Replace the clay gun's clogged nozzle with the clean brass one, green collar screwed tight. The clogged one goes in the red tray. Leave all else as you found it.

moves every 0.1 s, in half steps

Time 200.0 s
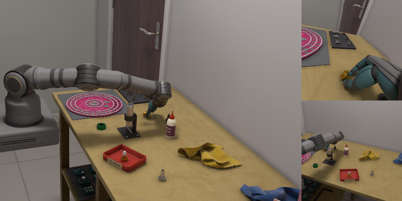C523 R514700679460591514533500595003t513528605i513552606m505536562e458639617

Rt500504499i500496499
Rt500507497i501493497m500500498
Rm500500497
Rt501510497i502491497
R500496500m500500497
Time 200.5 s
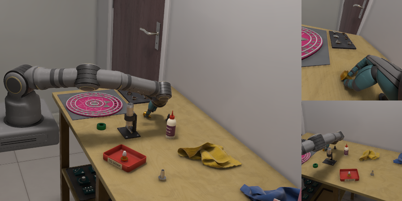C523 R514700679460591514533500595002t512528604i513550605m506537560e458639617

R500490500
R500484500
R500476500m500500497
R500472500
R500470500
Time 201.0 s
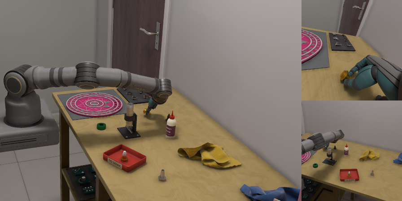C523 R514697679460591514533500595002t512529604i514551606m506537556e457637616

R499478498
Rm500501499
R502494499
hold
hold
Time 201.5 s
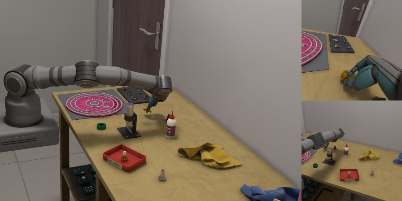C523 R514694679460591514533500595002t512529604i514551606m506538555e457636617

hold
R499496498
R499484498e500484500
R500466500e500468500
R500446500e500450500
R500434500t502509498e500440500
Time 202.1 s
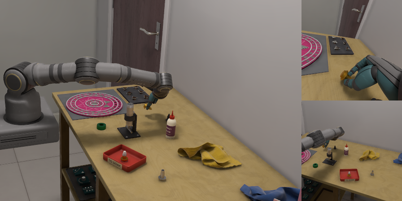C523 R514690679460591514533500595002t512529604i514551606m506538555e457632617

R500432500e500438500
R498438501e500440500
R500444500e500444500
R500444500e500444500
R499446498e500446500
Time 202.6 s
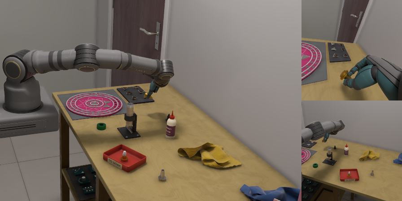C523 R514678679460591514533500595002t513529605i514551606m506538555e457619617

R500458500e502454499
Re502472499
R500490500
hold
hold
